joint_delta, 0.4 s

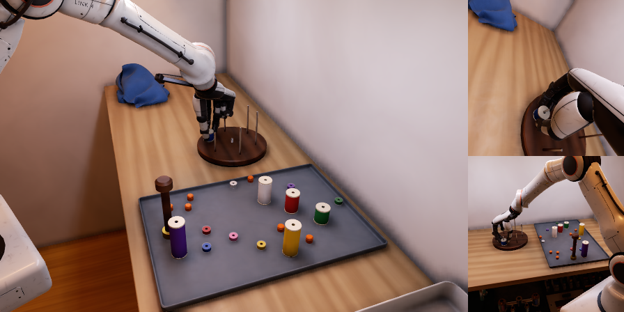R joints -3 37 89 34 31 -71, 759 125 56, 0 0 -100, 84 54 0, 27, tips 21 42 177, 34 90 178, 9 90 178, -14 61 79, -31 60 72. Torso joints 521. Base. Camera 112 -676 603, 58 62 -53, 73 -68 1

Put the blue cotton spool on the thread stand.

R499500499497501503507t500495500i500506500m500505500r500500501l500499501 B500500500
